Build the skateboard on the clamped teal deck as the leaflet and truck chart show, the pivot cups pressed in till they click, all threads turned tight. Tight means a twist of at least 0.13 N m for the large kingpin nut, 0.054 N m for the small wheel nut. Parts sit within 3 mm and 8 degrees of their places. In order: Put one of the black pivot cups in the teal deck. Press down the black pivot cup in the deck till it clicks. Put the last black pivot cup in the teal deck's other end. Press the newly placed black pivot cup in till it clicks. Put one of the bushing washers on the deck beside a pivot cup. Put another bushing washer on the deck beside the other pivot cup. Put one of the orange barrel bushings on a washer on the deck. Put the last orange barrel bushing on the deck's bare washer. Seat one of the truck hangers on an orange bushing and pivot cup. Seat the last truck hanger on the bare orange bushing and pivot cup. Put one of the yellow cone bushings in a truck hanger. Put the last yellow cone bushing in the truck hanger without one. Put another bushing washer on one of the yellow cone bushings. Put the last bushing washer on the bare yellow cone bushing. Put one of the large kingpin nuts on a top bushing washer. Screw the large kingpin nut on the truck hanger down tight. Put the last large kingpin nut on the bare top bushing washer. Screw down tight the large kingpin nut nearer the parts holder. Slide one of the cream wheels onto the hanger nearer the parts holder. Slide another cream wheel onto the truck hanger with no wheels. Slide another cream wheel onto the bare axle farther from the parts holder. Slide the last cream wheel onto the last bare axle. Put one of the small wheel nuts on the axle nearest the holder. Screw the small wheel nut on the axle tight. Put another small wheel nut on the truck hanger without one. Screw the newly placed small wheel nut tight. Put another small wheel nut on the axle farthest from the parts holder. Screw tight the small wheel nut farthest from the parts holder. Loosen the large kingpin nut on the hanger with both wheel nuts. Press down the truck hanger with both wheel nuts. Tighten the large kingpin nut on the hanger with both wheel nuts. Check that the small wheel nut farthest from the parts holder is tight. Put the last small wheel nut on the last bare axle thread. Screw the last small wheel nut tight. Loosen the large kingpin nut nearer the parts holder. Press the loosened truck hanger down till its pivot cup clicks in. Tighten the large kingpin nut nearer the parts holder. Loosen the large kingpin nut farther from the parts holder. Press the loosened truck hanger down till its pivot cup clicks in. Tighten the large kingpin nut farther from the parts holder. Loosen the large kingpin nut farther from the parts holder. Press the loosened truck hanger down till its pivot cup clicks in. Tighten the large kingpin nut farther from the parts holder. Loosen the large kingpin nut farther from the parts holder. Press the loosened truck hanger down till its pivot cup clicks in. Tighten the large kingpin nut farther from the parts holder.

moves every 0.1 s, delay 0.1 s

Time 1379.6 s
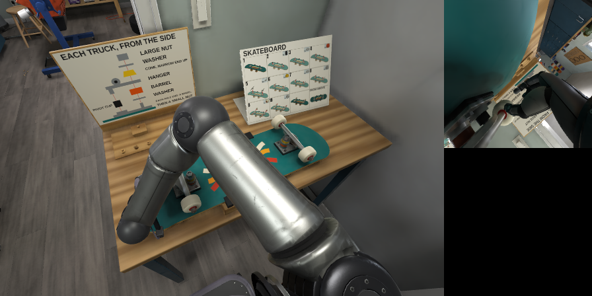C551 R454635331550528582414526544014t513520604i513556605m505537562r492534555e493556308 E475552

R500474499t500496500i500504500m500499500r500500499
R500458499t499482502i499520502m500500501r500500501
R500449500500501500500t499478501i499523501
R500446499e521464498
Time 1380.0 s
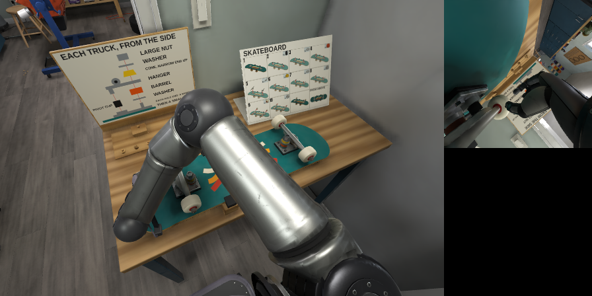C551 R454629330550529582414526544016t513519604i513559605m505536562r492534554e495551307 E475552

R500446499
R500455499
R500472499
R500487499
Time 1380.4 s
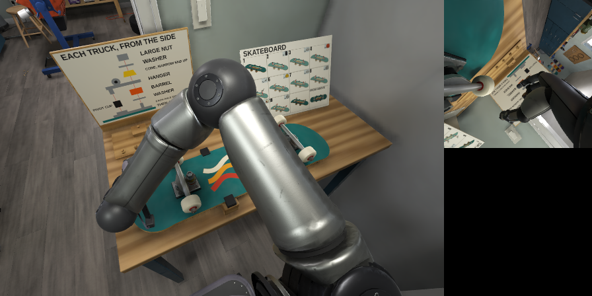C551 R454612331550529581414526544040t512504604i513575605m505537562r492534556e502540306 E475552

hold
hold
hold
hold
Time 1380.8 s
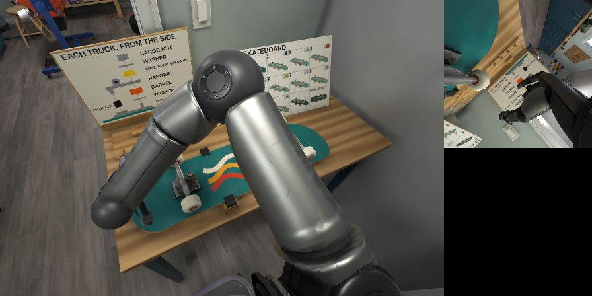C551 R454608330551529581414526544041t512503604i513575605m505537562r492534556e503538306 E475552

hold
hold
hold
hold
